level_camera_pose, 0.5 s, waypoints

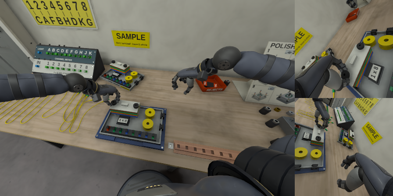R 167 357 380, 0 100 0, -71 0 71, 40, tips 14 19 124, 24 74 125, 6 74 125, -10 40 66, -21 39 60. L -188 442 368, 0 100 0, -66 0 -75, 22, tips 16 -28 125, 23 -65 126, 6 -66 125, -10 -43 56, -22 -42 51. Base. Head -15 48. Camera 1332, 0 74 67, 100 0 0
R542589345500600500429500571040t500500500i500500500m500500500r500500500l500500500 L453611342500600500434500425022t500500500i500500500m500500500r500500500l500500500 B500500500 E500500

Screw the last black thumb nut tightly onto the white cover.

L453611342500600500402500479008t500485496i499508498m500507497
